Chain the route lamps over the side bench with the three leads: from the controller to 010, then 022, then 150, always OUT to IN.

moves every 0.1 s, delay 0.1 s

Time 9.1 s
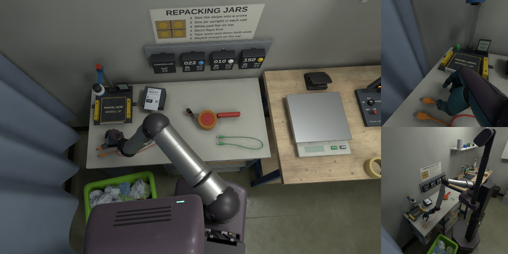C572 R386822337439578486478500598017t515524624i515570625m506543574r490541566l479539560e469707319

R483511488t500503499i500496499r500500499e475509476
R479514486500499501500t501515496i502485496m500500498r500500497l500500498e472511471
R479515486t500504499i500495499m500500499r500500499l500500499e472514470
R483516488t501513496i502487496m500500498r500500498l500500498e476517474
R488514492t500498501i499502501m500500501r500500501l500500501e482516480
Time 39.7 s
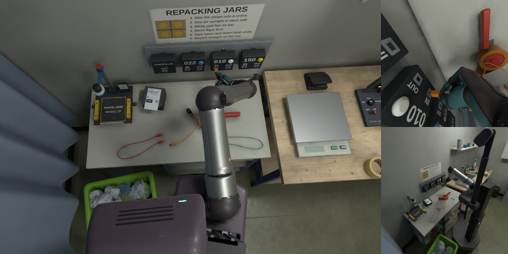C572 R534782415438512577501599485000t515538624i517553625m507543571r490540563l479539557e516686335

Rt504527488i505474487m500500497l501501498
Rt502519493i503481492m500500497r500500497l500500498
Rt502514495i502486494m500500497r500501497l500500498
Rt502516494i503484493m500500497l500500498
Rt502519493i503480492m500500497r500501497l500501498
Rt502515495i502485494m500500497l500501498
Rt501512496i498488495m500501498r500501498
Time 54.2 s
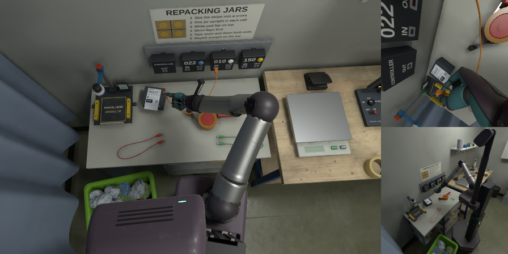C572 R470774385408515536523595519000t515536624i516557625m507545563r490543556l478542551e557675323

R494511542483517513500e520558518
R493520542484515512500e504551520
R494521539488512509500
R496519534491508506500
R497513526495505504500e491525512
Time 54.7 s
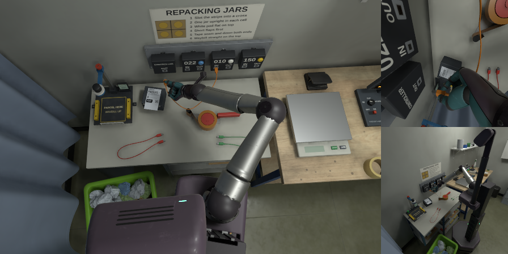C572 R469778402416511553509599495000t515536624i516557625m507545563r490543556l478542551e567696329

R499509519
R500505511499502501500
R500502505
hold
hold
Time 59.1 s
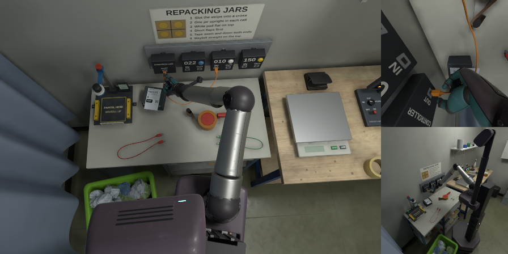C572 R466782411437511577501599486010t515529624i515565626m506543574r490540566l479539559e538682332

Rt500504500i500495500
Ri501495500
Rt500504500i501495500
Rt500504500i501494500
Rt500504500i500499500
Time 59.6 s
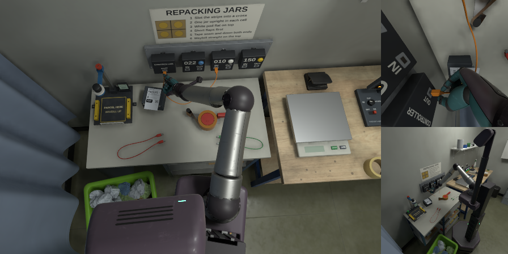C572 R466782411437511577501599486002t515534624i516559626m506543574r490540566l479539559e538682332

Rt500504500
Rt500501500i500497499
Rt500507498i501489497m500500499r500500499l500500499
Rm500500497r500500497l500500498
Ri502489497l501500497
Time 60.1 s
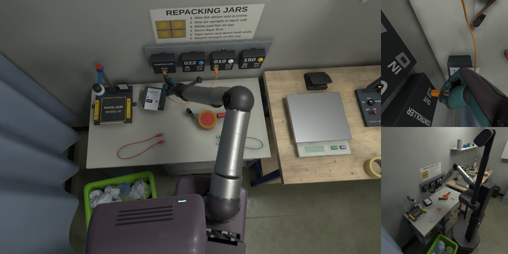C572 R466782411437511577501599486000t515537624i516556626m506543573r490540566l478539559e538682332

Rt501507498m500500497r500500497
Rt501508497i502489496m500500497r500500497l501501498
R501498501t501510497i502488496m500500497l500500498
R502497504t501511496i502487495m500500497r500500497l500500498
R503496507t501509497i501490496m500500497r500501498l500500498
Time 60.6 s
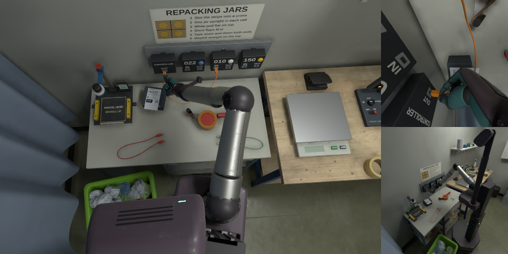C572 R466782411437511577501599486000t515537624i516554626m506544569r490540561l479540555e538682332

R503495510t501507498i501492497m500500499l500501499
R503494512r500501500
R502493514501501500500m500500502r500501501l500500501
R502493515t502507498i502489497
Rt502506498i502490497r500500501l501499501
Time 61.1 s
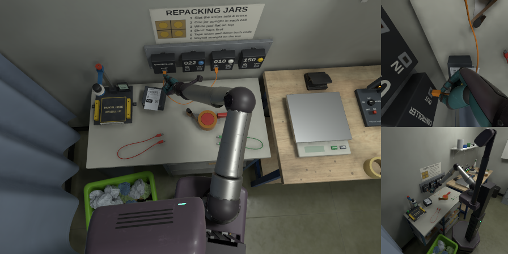C572 R466781412437513576501599485000t513538624i516556626m506544568r490541560l478540554e539682333

R501494514m500500501r500500501l501500501
Rm500500501
Rr500500501l500500501
hold
R501495513
hold
R502496513
R504498514
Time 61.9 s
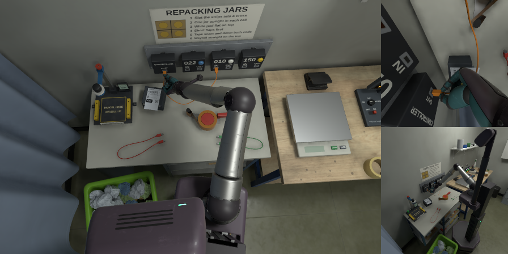C572 R466781412437513576502599484000t513540623i516558627m506544569r490541562l479540556e539683333

hold
hold
hold
hold
Rm500500501
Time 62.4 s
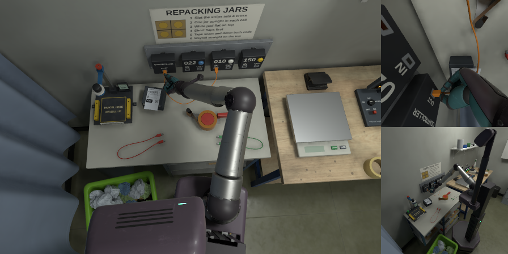C572 R467781413437513577501599485000t513539623i516557626m506544569r490541562l479540556e540683333

Rr500500501
Rl500500501
Re503505502
hold
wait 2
Re503505502
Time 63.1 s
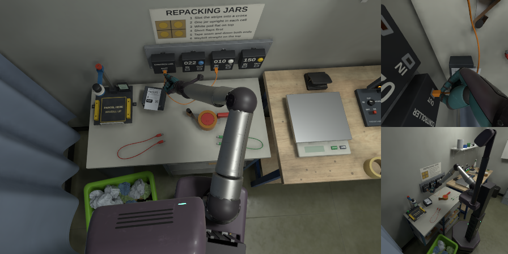C572 R467781413437513576501599485000t513539623i516557626m506544570r490541563l478540557e541684333

hold
Re505506502
R501497510
Re505507502
Re505507502
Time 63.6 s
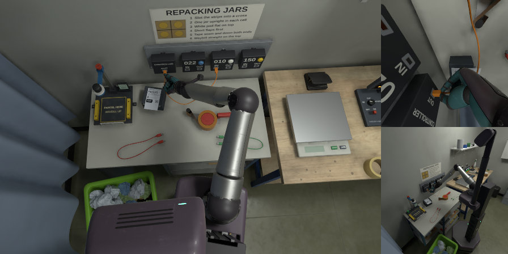C572 R467781413437512576501599485000t513540623i516557626m506544570r490541563l478540557e543686333

Re507508502
Re509509502
Re512512502
R502497508t503503499i502490497m500500501e515516503
R502497505t503496501i501498499m500500502r500499501l501500501e517516502
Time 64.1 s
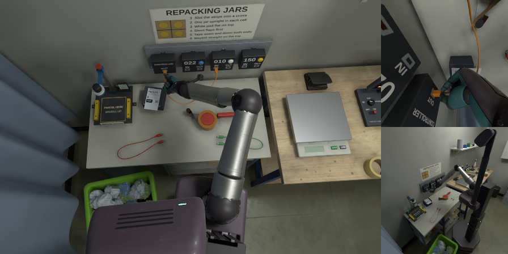C572 R467781413437512577501599485000t513540623i516557626m506544570r490541563l478540557e546688334

R502497503t502487501i499508499m500500502r500500502l500500502e515512501
R502497501t502484501i499512499m500500502e513510500
R502498499t501486501i500512499m500500502r499500502e510508500
Rt500493500r499499502l500499501e508507500
Rt500498500i500503500
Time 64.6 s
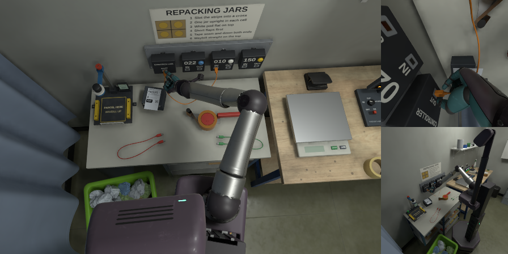C572 R468781415438511577501599486015t515525624i515568625m506544573r490541565l478540559e552692334

R501500495r500500502
R502501495i500499500l501500500
R507501493
R513497490499501499500
R517489484498502498500r500500499
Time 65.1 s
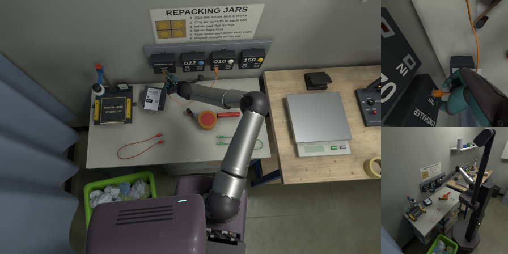C572 R468781413438511577501599486019t515523624i515571625m506544574r490540567l479539560e554694334

R516478476496503495500
R512469467494504493500
R505466460491507489500e462427471
R497473455488510486500e457437473
R489485451484512482500e457456481
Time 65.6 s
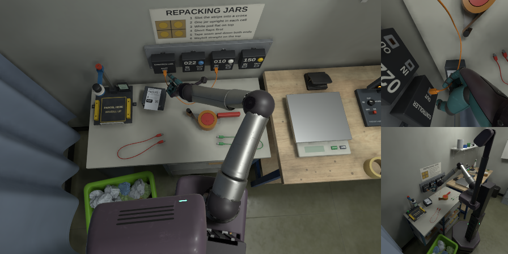C572 R473774404442519579506598481019t515523624i515571625m506544574r490540567l479539560e552679327

R483500449481514479500
R478511447478515477500
R475517447477516475500
R474519447476516474500
R474520447476517474500
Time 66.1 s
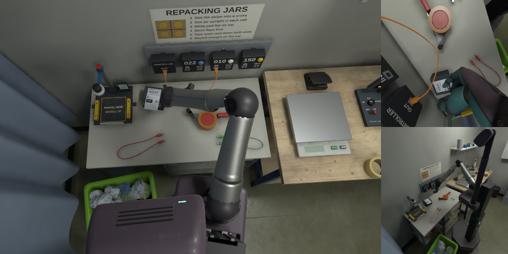C572 R468774387465550579525586456019t515523624i515571625m506544574r490540567l479539560e535668324

R473521447477517474500
R473522448477517475500
R473526449478516475500
R473531450479515476500
R473537451481514478500
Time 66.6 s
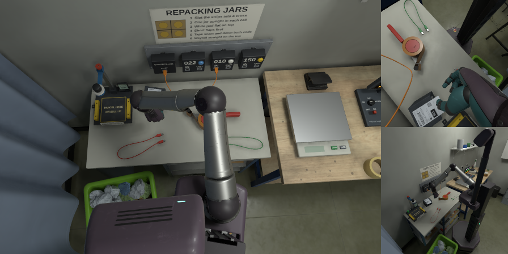C572 R459784367503578562536557427019t515523624i515571625m506544574r490540567l479539560e513679330

R472543452482513480500
R473547452483512481500
R472550453484512481500
R474551455484511482500
R478551459485511483500
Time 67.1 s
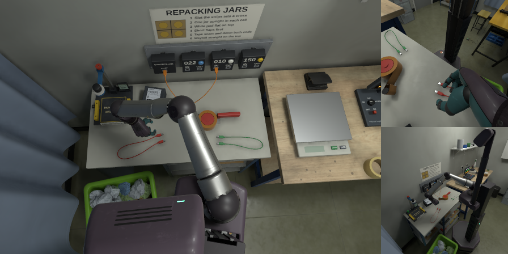C572 R449800348534586538534527410019t515523624i515571625m506544574r490540567l479539560e490702332

R485549467487510485500
R493546477489508487500
R500540487491507490500
R505531495494505493500
R506521499496503495500
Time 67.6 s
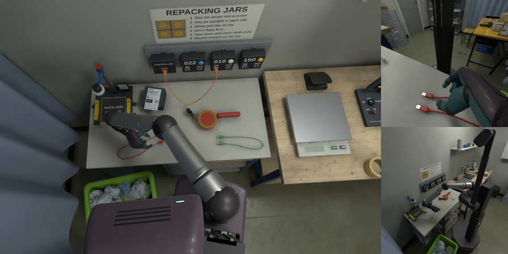C572 R444819336555582518525505403019t515523624i515571625m506544574r490540567l479539560e474730324

hold
hold
hold
hold
hold
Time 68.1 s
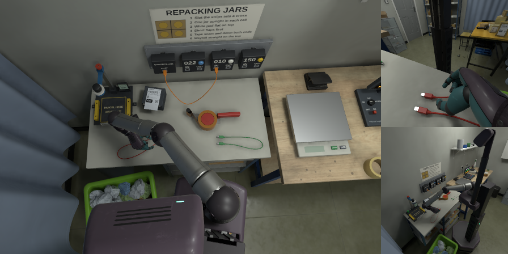C572 R445824336559580513522500403019t515523624i515571625m506544574r490540567l479539560e472739321

R504501500t500504500i499495500
R508503501t500506499i500494499r500500499
R515506504t502521494i503480494m500500498r500500497l500500498
R520509506t501505499i501494499m499500500r500500499l500500499
R523512507500501501500t501515496i502485495m500500498r500500498l500500498
R522514506t500496502i499504502m500500501r500500501l500500501
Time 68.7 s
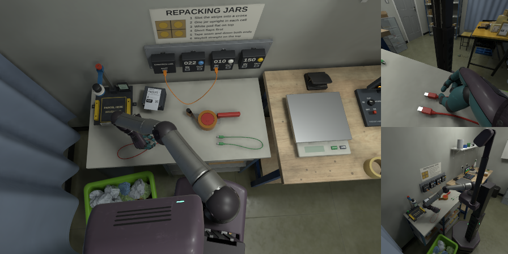C572 R449826337559580513522500403000t516536622i517557623m506544573r490540565l479539558e474738323

R517515504t499491503i498509503
R511514502m500500502
R505512501r500500501
R503509500
hold
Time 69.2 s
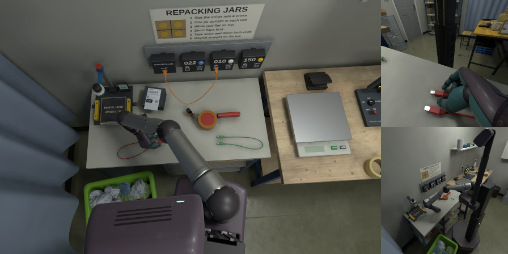C572 R454832339558580513522500402011t515528625i515565626m506544574r490540566l478539559e478741325

hold
hold
hold
Rt500507500i501494500
hold
Ri501493500
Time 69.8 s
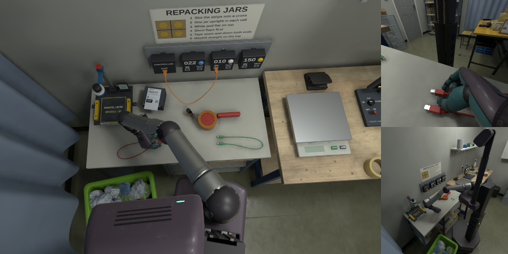C572 R454833339558580513522500402008t515530625i516563626m506544575r490540566l478539559e477742324

Rt500506500i500493500
Rt500506500i500495500
Rt501511496i502489496m500500499r500500499
Rt502521491i504479490m500500497r500500497l501500498
Rt504530485i506471484
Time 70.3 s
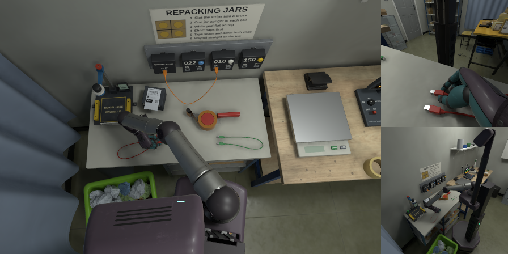C572 R454833339558580513522500402001t515535625i516558626m506544574r490540566l478539559e477742324

Rt503529487m500500497r500500497l501501497
Rt503529487i505472486m500500497r500500497
Rm500500497r500500497l501500498
Rm500500497r500500497l500500498
hold
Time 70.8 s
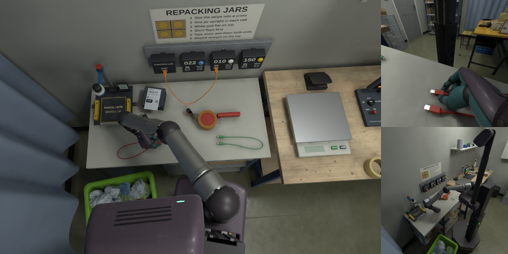C572 R454833339558580513522500402000t515536624i516557625m506544569r490540561l479540555e477742324

Rt504529487m500500497r500501497l500500498
hold
Rm500500497r500501497l500501498
R501494499501499501500
R501488498501499502500m500500497r500501498l500501498
R502477499502497505500
R503466499503496508500
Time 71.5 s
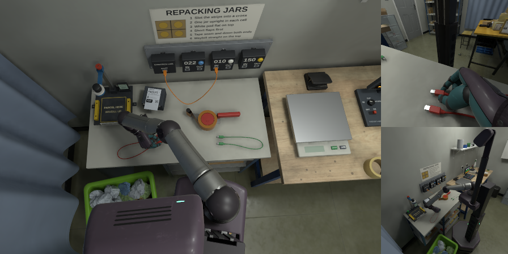C572 R454832339558580514522501403000t515536624i516557625m506544565r490541557l478541552e478740325

R508456502505494512500m500501499r499502499l500501500
R514448505507491517500e539420525
R523441509509488522500
R530437512510486525500
R536435514512485528500
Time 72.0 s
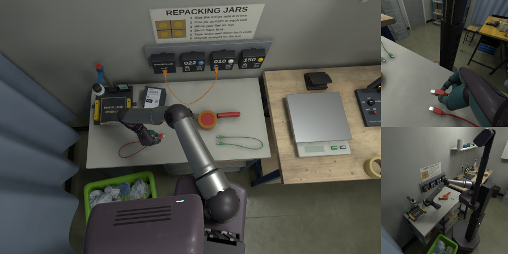C572 R456817341542587524530512405000t515536624i516557625m506545563r490543556l478542551e490716334

R539435515513484529500
R539435515515483529500
R540435516515483528500
R540438517516483527500
R542442519516483526500
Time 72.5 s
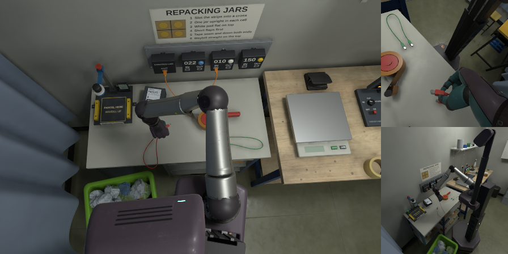C572 R468792349501589545539541417000t515536624i516557625m506545563r490543556l478542551e521681332

R546452523516485524500
R551463527515486521500
R557476533513488518500
R561486537512489516500
R564492539511490515500
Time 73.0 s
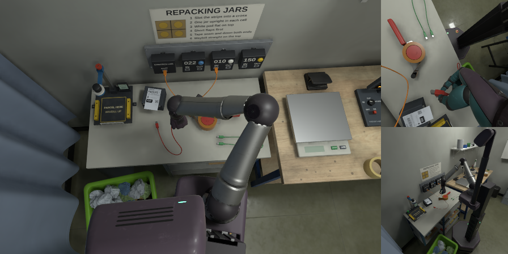C572 R484774359464573558536568436000t515536624i516557625m506545563r490543556l478542551e553664316

R566495540512491515500
R566495540512491514500
R566495541512491514500
R566495542512491513500
R565496541512491513500
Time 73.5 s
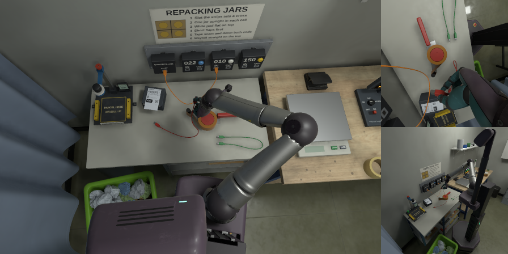C572 R507771374444556562529583451000t515536624i516557625m506545563r490543556l478542551e581673304

R564499541513491513500
R561502541513492513500
R558508540513492513500
R553513540512492512500
R549519539512492512500
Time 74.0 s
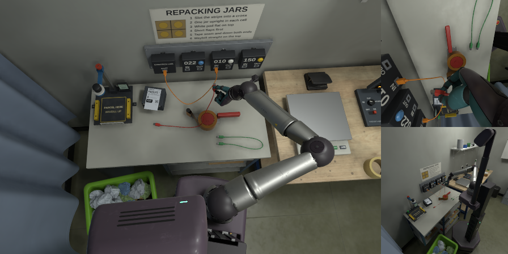C572 R531770391429535561518593468000t515536624i516557625m506545563r490543556l478542551e602698293

R546521538512492511500
R539522537511493510500
R533521535510494508500
R521519532507495506500
R512516528505497504500t505529487
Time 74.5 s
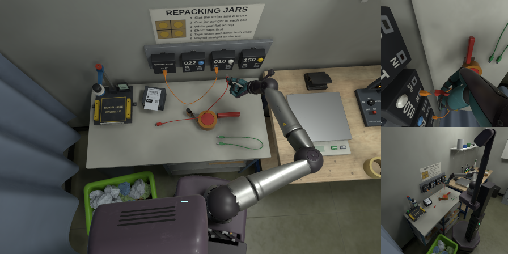C572 R548777405419515557506598483000t515536624i516557625m506545563r490543556l478542551e606725293

R504511522
R501507516502499501500
R499504509
R500501504501500500500
R499500501
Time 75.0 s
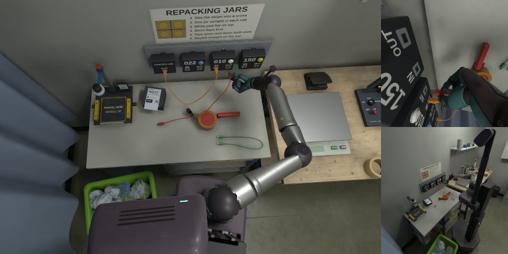C572 R551781414417509555503599488000t515536624i516557625m506545563r490543556l478542551e602733300

hold
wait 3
R498499499
hold
hold
hold
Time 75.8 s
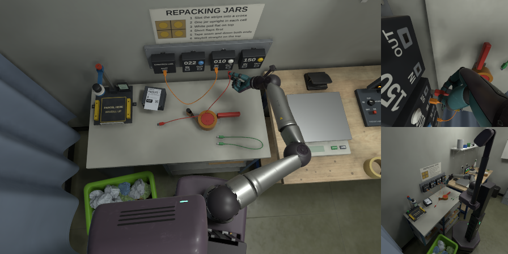C572 R551781414417509555503599489000t515536624i516557625m506545563r490543556l478542551e601734300

hold
R499500501
R499500503500499501500
R498500506499498502500
R497500509
R497499511498498501500
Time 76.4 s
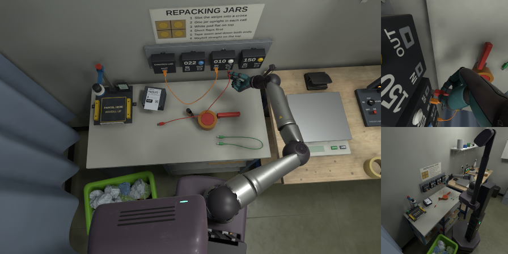C572 R550782416416508554502599488000t515536624i516557625m506545563r490543556l478542551e601734301

R497499512497499501500
R498498511496500500500
R498497510495502500500
R499497508495502499500
R498497507495502499500
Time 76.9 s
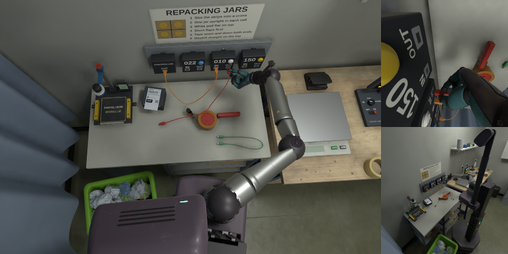C572 R550781420416510554501599483000t515536624i516557625m506545563r490543556l478542551e597734307

hold
hold
hold
hold
R498498502t506521492i504478491
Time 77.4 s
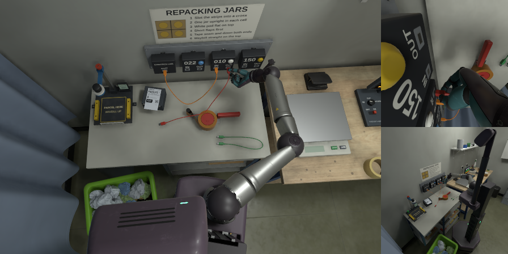C572 R550781421417513554502598479000t513537624i516558626m506545563r490543556l478542551e595732309

R498498501t502507498i501492498
R498498500t500499500i500501500
R498498499t500497500i500503500
Rt501495500i500504499
R499499498t502491500i500507499m500498503r500498504l501498503
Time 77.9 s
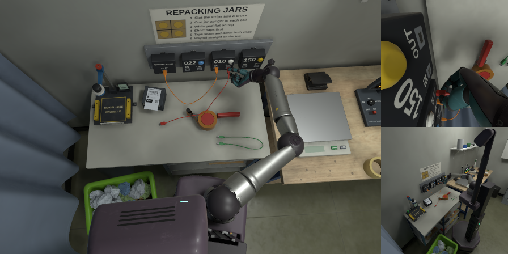C572 R549781421417513554502598480003t513535624i516561626m506545563r490543556l478542551e595732309

R500499496501503500500t501493500i499507499m500499503r500499504l500499503
R500500495501506499500i499504500m500499508r500498507l501498505
R499500492502511499500t501499500i499500500m500500505r500500504l500499503
R498500490503515498500m500500504r500500504l500500502
R497500488504518498500i500498500m500500502r500500502l500500502
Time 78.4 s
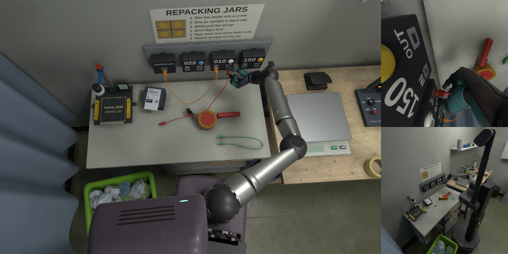C572 R549781420421513560501598481013t515527624i515568625m507543570r490541562l478540556e598732306

R497500487505519497500m500500502r500500502e516480479
R498500489504516498500m500500502r500500502e512479483
R498500491503512498500t500500501m500500502l501500501
R499500494502507499500m500500502r500499501l501500501
Rm500500502r500499501
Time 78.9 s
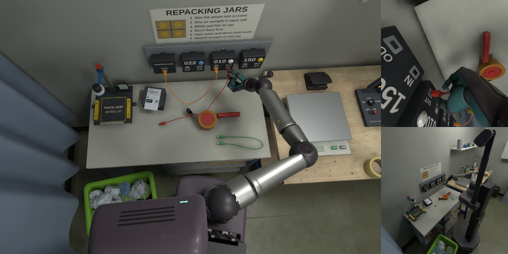C572 R549782417436512576501599486012t515527624i515566625m507543572r490541565l478540558e604724298

R499499498l500500501
R499499499500501500500
hold
hold
hold
